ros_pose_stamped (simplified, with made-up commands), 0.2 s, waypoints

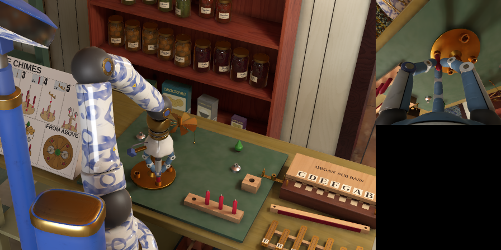R 412 -33 77, 8 2 -100, 97 22 8, 9, tips 0 -13 146, 12 6 146, -11 6 145. Base. Camera -922 -375 1246, 80 15 -59, 21 -98 4
pose: {position: {x: 0.4123, y: -0.0333, z: 0.0774}, orientation: {x: 0.625, y: 0.780, z: 0.034, w: 0.026}}
gripper: {position: 0.0092}
thumb: {thumb_x: 0.0000, thumb_y: -0.0125, thumb_z: 0.1455}
index: {index_x: 0.0116, index_y: 0.0063, index_z: 0.1456}
middle: {middle_x: -0.0105, middle_y: 0.0062, middle_z: 0.1452}
base: {forward: 0.0000, left: 0.0000, turn_left: 0.000}

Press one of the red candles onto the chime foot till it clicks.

pose: {position: {x: 0.4124, y: -0.0335, z: 0.0864}, orientation: {x: 0.625, y: 0.780, z: 0.033, w: 0.026}}
gripper: {position: 0.0113}
thumb: {thumb_x: 0.0000, thumb_y: -0.0139, thumb_z: 0.1450}
index: {index_x: 0.0125, index_y: 0.0072, index_z: 0.1451}
middle: {middle_x: -0.0121, middle_y: 0.0072, middle_z: 0.1446}
base: {forward: -0.0001, left: 0.0000, turn_left: 0.000}
